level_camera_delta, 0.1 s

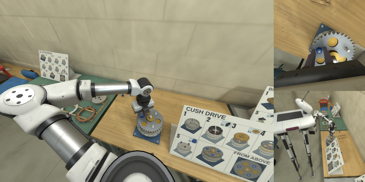R 31 483 308, 0 100 0, 93 0 37, 26. Base. Camera 1468, 0 68 73, 100 0 0

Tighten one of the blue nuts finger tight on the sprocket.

R500500500500495500474 B500500500
